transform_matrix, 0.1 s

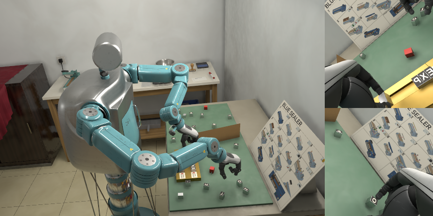R 584 -166 78, 1 0 -100, 91 41 1, 22, tips 15 21 124, 15 73 126, 6 43 74. L 402 11 81, -12 -3 -99, -95 -29 12, 8, tips 15 -30 124, 16 -62 125, 7 -44 63. Base. Camera 498 -1062 912, -17 86 -48, 99 14 -10
right matrix: -0.405 0.914 0.010 0.584 0.914 0.405 0.000 -0.166 -0.004 0.009 -1.000 0.078; gripper: 0.022; thumb: 0.015 0.021 0.124; index: 0.015 0.073 0.126; middle: 0.006 0.043 0.074
left matrix: 0.290 -0.950 -0.115 0.402 -0.957 -0.289 -0.026 0.011 -0.009 0.118 -0.993 0.081; gripper: 0.008; thumb: 0.015 -0.030 0.124; index: 0.016 -0.062 0.125; middle: 0.007 -0.044 0.063
base: 0.000 0.000 0.000

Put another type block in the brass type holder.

right matrix: 0.002 1.000 0.009 0.609 1.000 -0.002 -0.004 -0.180 -0.004 0.009 -1.000 0.076; gripper: 0.023; middle: 0.006 0.044 0.074
left matrix: 0.180 -0.975 -0.133 0.414 -0.984 -0.178 -0.025 -0.027 0.001 0.135 -0.991 0.074; gripper: 0.000; thumb: 0.017 -0.048 0.118; index: 0.018 -0.044 0.118
